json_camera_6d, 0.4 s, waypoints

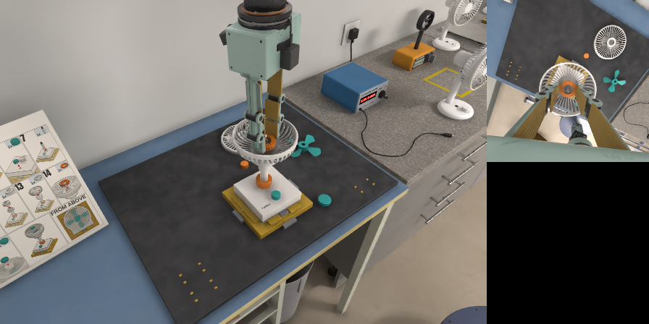R 46 -60 735, 5 74 67, 58 -57 59, 44. Camera 689, -2 -72 -69
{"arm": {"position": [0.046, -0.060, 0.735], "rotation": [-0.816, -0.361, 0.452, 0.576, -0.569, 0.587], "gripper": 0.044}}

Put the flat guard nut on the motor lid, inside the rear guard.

{"arm": {"position": [0.047, -0.057, 0.737], "rotation": [-0.816, -0.356, 0.455, 0.576, -0.571, 0.586], "gripper": 0.040}}
